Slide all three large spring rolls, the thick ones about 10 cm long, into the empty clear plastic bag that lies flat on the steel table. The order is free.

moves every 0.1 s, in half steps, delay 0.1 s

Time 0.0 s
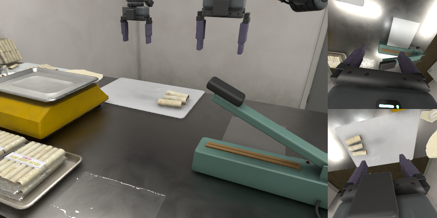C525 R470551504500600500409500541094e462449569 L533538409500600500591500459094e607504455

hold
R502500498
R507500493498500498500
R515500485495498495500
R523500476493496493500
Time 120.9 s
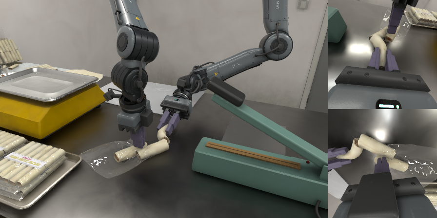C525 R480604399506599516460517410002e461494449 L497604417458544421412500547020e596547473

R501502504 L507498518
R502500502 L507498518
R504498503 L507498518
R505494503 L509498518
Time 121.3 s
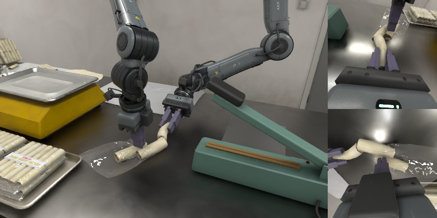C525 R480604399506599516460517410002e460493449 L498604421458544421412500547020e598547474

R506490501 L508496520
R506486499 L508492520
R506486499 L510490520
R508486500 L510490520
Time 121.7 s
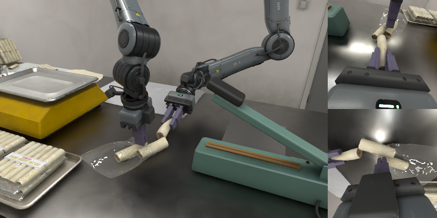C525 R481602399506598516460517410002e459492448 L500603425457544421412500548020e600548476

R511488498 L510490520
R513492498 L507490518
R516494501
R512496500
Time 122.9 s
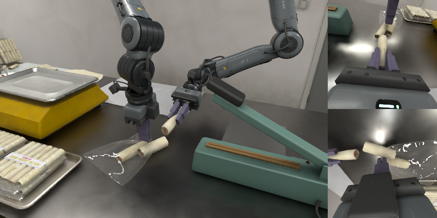C525 R483599400506599516460517410002e458490448 L506601429453544423415501553020e606546475

R486506509 L524504495500514502500
R488506508 L522504494500514500500
R491508506 L517506489500512500500
R493510505 L507506485500510500500
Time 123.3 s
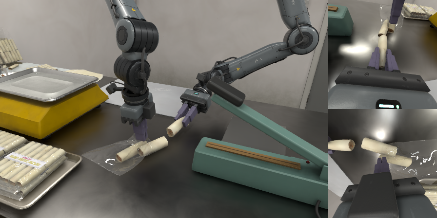C525 R481601402507599516460517410002e454490448 L511602428445544429421500561020e616541470

R495512503 L500506482500510500500
R495512503 L498506481500508500500
R497514504 L496506481500508500500
R498512502 L495506483500508500500
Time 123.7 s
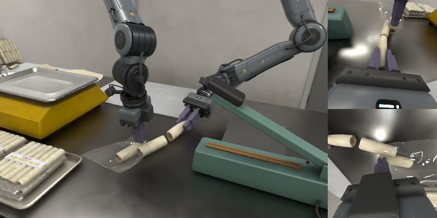C525 R480603403507598516460517410002e453491449 L511604424440544433425500566020e618539466

R500508500 L498504489
hold
hold
hold
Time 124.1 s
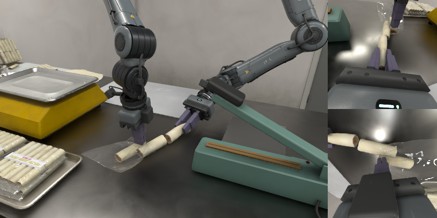C525 R480604403507599516460517410002e454492449 L510604422439544434427500568020e619538464

hold
hold
hold
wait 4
L495500495
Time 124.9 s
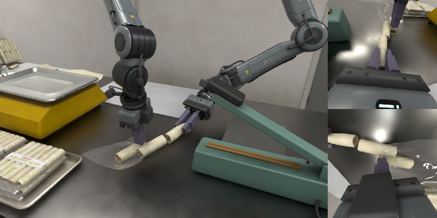C525 R480604403507599516460517410002e454492449 L510604422439544434427500568020e619538464

L492500490
L490498490
L489500492
L489500492
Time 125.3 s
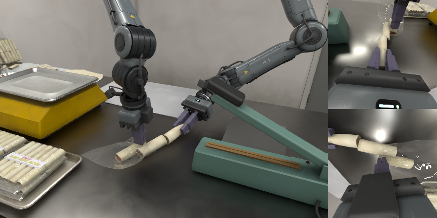C525 R480604403507599516460517410002e454492449 L509604420439544434427500568020e618538463

L490500490
L492500488
L492500490
hold
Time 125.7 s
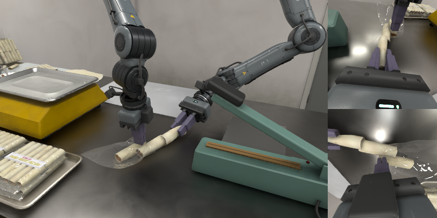C525 R480604403507599516460517410002e454492449 L506604417439544434427500568020e616538462

hold
hold
R500502502 L508496510
R500500502 L518494520
R502498502 L521494525
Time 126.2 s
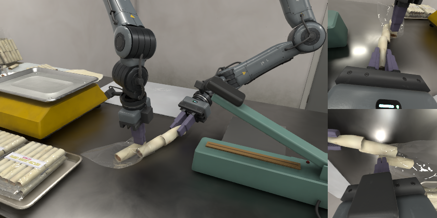C525 R480604403507599516460517410002e454492449 L507604418439544434427500568020e616538462

R502496500 L520494524
R502492498 L511494527500498500500
R505488497 L500494529500496500500
R505486495 L479490532500494500500
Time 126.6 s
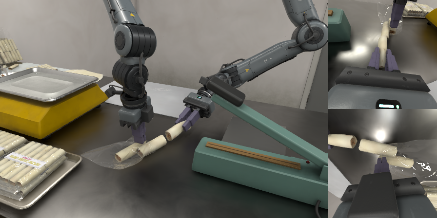C525 R480603403507598516460517410002e453491449 L511603423439544434427500568020e620537464

R507486495 L465490534500492498500
R509488496 L452492533502490498500
R511490494502500498500 L447496530502488500500
R514490493 L444498523500488500500
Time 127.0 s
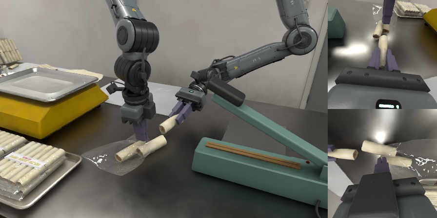C525 R482600402506598516460517410002e454490448 L504601431443545431423500564020e613542470

R514492491502500498500 L441500521500490500500
R514494491502500498500 L441502519500492500500e426520522
R512494492502500498500 L443504517500492500500
R507496495 L449508512500492500500
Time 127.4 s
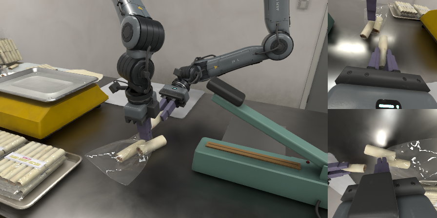C525 R485598400508598518460520411002e460490448 L491601436449545427418500557020e597548477

L457514510500494500500
L471518504
L482520500
R502500498 L492512498
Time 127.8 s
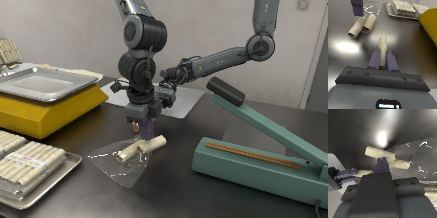C525 R486598400508598519460521411002e461490448 L481604438452545425416500554020e585550481

hold
L500500500
hold
L500500500500498500525
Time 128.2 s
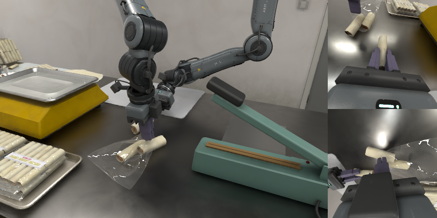C525 R486598400508598519460521411002e462490448 L480605438452545425416500554020e583550481

L500500500
L500500500500500500500
R500500500
L500500500
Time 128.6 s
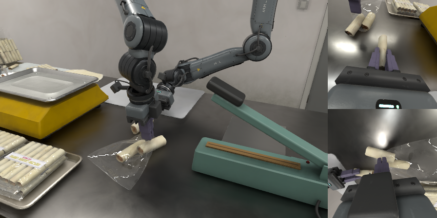C525 R486598400508598519460521411002e462490448 L480605438453545425415500553020e583550482

hold
hold
hold
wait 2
L506482509502500498500
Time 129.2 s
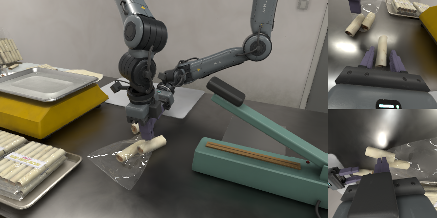C525 R486598400508598519460521411002e461490448 L480605438452545425415500553045e583550482

L515466515505500495500
L524466511507502495500
L531474500507504497500
L540480484505504497500
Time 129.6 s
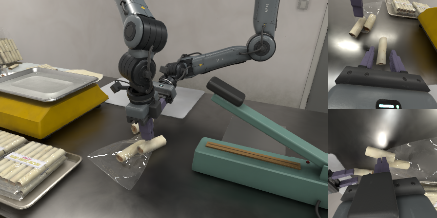C525 R486598400508598519460521411002e461490448 L483600440453549427416500554045e588550481

L549486471505504497500
L552492464505506497500
L552496457503508496500
L544500456502506498500
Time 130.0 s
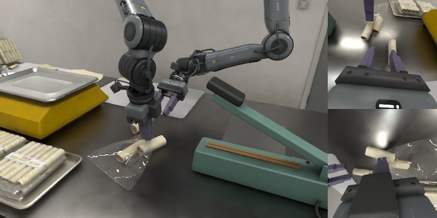C525 R486598400508598519460520411002e461490448 L493596435452553430418500557045e601547475

L535502458502506500500
L527504459500506500500
L522506460500504500500
L513504476
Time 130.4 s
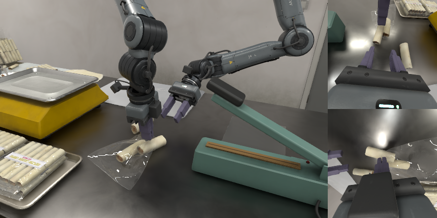C525 R486598400508598519460520411002e461490448 L502597425449554433421500561045e611542468

L504502493500502500500
hold
hold
R502502498 L493508486500500500496
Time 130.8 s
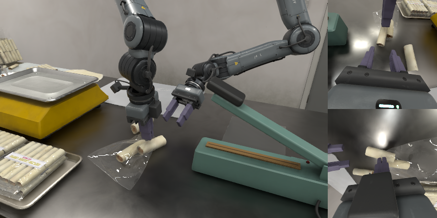C525 R486598400508598519460521411002e462490448 L503597422448554434422500562045e614541466

R505506497 L483516472
R505508495 L480516465
R503508495 L482516466
R505508495 L484516470
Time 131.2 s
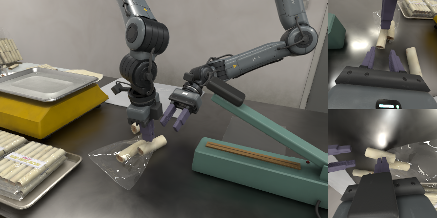C525 R487599399508598519460521411002e464491448 L500600417448554434422500562041e610541464

R503506495 L485516474
R503504496 L484514476
L486514479
L488514481
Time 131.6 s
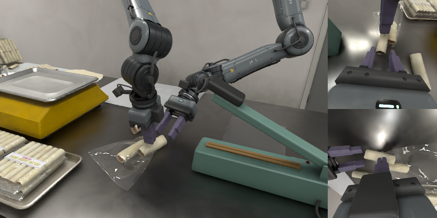C525 R487600398508598519460521411002e468493449 L497604411448554434422500562041e606542462

L487512483
L492508490
hold
hold
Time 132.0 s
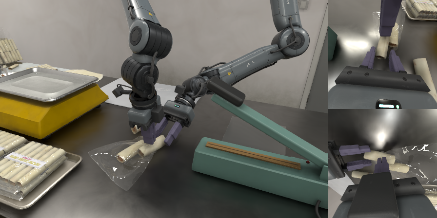C525 R487600398508598519460520411002e468493449 L494606407448554434422500562041e602542461

hold
R500500500 L500500500500500500497
hold
hold
L500500500500500500496
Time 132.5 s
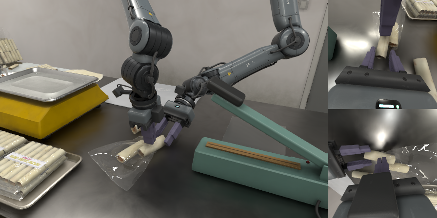C525 R487600398508598519460521411002e468493449 L494606407448554434422500562041e602542461

L500500500500500500497
hold
L500500500500500500497
hold
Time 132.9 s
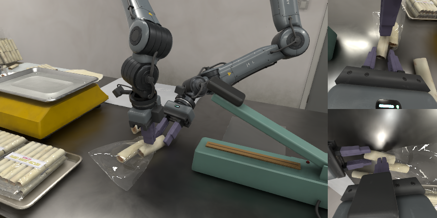C525 R487600398508598519460521411002e468493449 L494606407448554434422500562034e602542461

L500500500500500500497
hold
L500500500500500500497
hold
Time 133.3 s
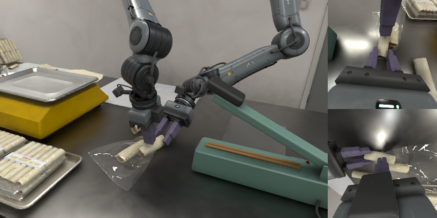C525 R487600398508598519460521411002e468493449 L494606407448554434422500562028e602542461

L500500500500500500497
hold
L500500500500500500497
hold
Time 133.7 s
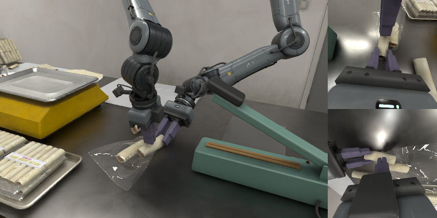C525 R487600398508598519460521411002e468493449 L494606407448554434422500562023e602542461

L500500500500500500497
hold
L500500500500500500497
hold
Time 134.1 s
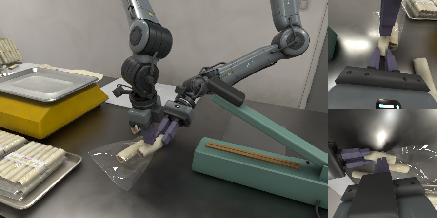C525 R487600398508598519460521411002e468493449 L494606407448554434422500562019e602542461

hold
hold
R498498500502500500500 L498498500493498505500
R498496502 L498496498488498510500
R498496502502500498500e500496498 L498494500488498510500
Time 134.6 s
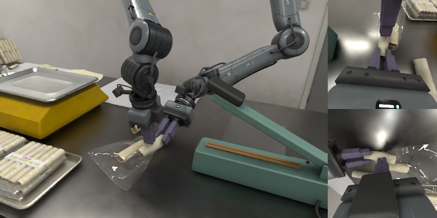C525 R487600398508598519460521411002e469494449 L494606407448552433421500561017e602543461

R496496499502500498500e505498497 L497494495488498508497
R498494500502500498500e506500499 L493496493491498506500
R498496500502500498500e506502501 L496500491
R498498500e504502501 L494500491498500502500
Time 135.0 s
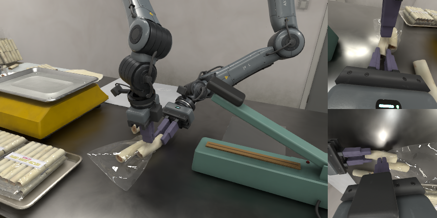C525 R487599398509597521460523411002e469493449 L493605406446543428420500560017e600544463

L494498489498498502500
L492498488
L492500488
L494500489
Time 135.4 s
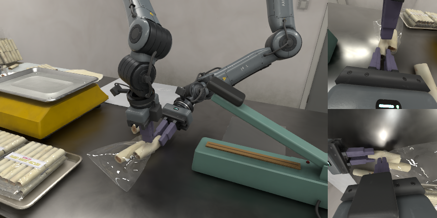C525 R486599398510597522460524411002e470493449 L492605404446541427420500560016e597544463

L494500491500500502500
L495500495
hold
hold
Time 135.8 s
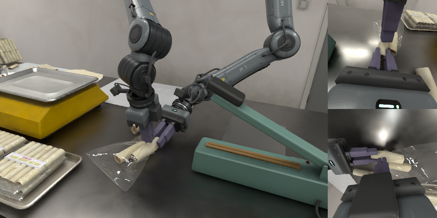C525 R486599398509597522460524411002e470493449 L491605402446541427420500560016e596544462

hold
R498498498 L501500496498498500500
R497498495 L499500494498498502500
R495498495 L497500493498500502500
R497500495 L498500491
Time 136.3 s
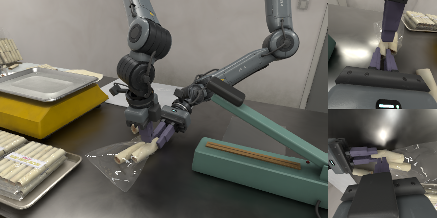C525 R486599398509597522460524411002e471494449 L490605401446540426419500559016e595544462

R497498495 L496500491
R499498496 L496500491
L496500491
L495500493
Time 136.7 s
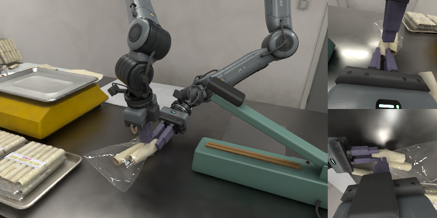C525 R485598397509597522460524411002e472494449 L490605400446539426419500559016e594544461

L495500495
hold
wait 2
L500500500500500500515
hold
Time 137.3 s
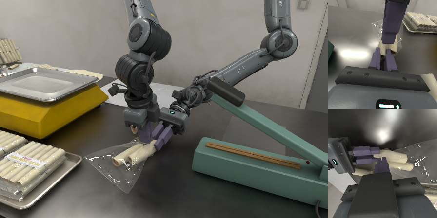C525 R485598397510597522460524411002e472494449 L489605399446539426419500559016e593544461

hold
hold
hold
hold
hold
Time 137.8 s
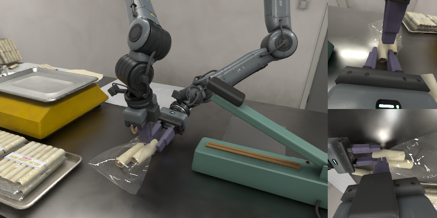C525 R485598397510597522460524411002e472494449 L489605399446539426419500559031e593544461

hold
L508496510
L514492519502500498500
R500500500 L518492522
L518490522502500498500
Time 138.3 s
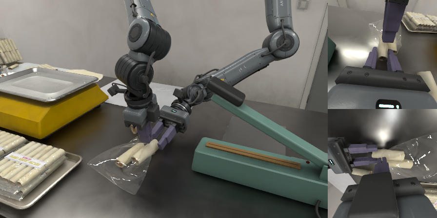C525 R485598397510597522460524411002e472494449 L491604401446540426419500559031e596544461

L517488528502500498500
L515486536502500498500
L513484548505500497500
L513482558505498497500
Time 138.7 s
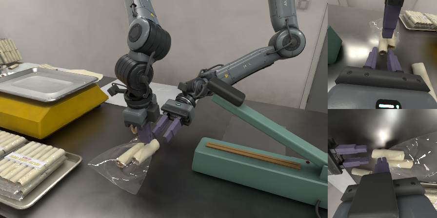C525 R485598397510597522460524411002e472494449 L494602407447542427419500559031e601544463

L512480564505498497500
L509478567505498497500
L497482563505498497500
L482490560505496497500
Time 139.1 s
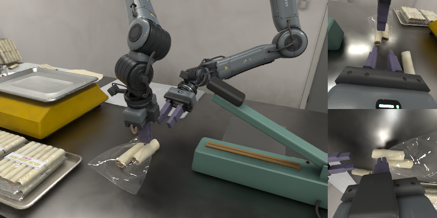C525 R485598397510597522460524411002e472494449 L497597421448547428419500558031e605544469

L462496558503496496500e453518529
L448500555503494496500
L441502551502494498500
L441504547502494498500
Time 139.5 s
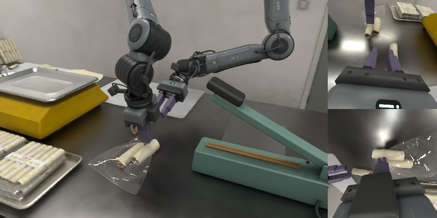C525 R485598397509597522460524411002e472494449 L490596434452550428417500556031e596548476

L466504528502496498500
L490502508
L502500498
hold
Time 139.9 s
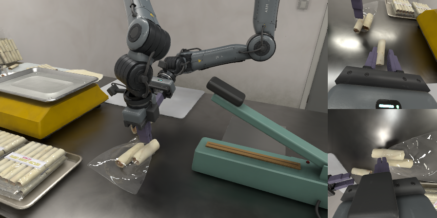C525 R485598397510597522460524411002e472494449 L482596441454551427415500553031e587550481

hold
hold
L500500500500500500513
hold
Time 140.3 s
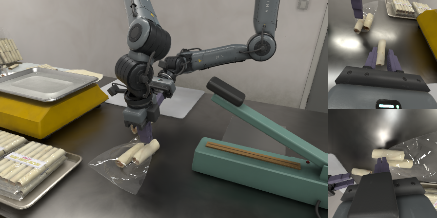C525 R485598397510597522460524411002e472494449 L482596441454552427415500553031e587550481

hold
hold
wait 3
R498500502 L498500502500502500500 B500500501
R493500503500502500500 L495500503 B500500504
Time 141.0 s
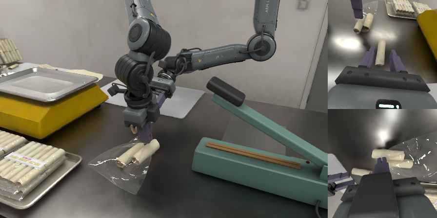C525 R485598397510597522460524411002e472494449 L482596441454552427415500553044e586550481

R489500504 L493500505500502500500 B500500507
R484500507502504500500 L491500506500504500500 B501500509
R480500508500506500500 L488500508500504500500 B501500511
R478500508500506500500 L486500507500506500500 B500500514
